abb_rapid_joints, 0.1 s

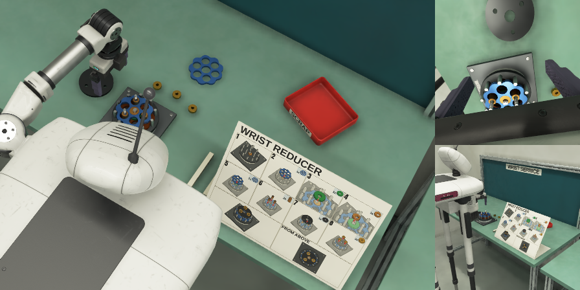R joints -100 99 78 109 78 98 79, 569 318 125, 0 0 -100, 100 -1 0, 110. Torso joints 595. Base. Camera -302 -385 1791, 44 18 -88, 50 -86 7
MoveAbsJ [-99.7,99.1,77.9,109.3,77.5,98.3,78.9], vmax, fine, tool0;
g_MoveTo 110.0;
Set_torso [594.8];
Set_base [0.0,0.0,0.0];

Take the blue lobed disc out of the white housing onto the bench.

MoveAbsJ [-100.6,99.5,76.1,118.3,74.7,97.6,70.5], vmax, fine, tool0;
Set_base [-0.2,0.1,0.0];
